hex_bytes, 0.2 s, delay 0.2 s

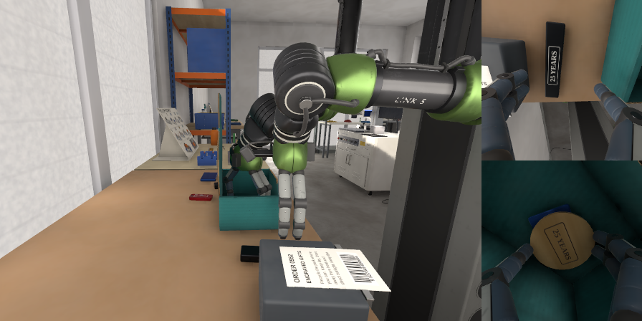R 14 240 571, 0 100 0, 78 0 -63, 82, tips 0 -49 145, 12 50 146, -12 49 146. L 85 190 391, 0 100 0, 7 0 100, 93, tips 0 55 146, 12 -55 146, -12 -55 147. Base. Camera 271, 0 22 97, 100 -1 0

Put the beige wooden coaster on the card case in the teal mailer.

8037FE8088008008007868007D680080082680080081980081D80F8C78008008004B48007D67F480082F802800832804800800800
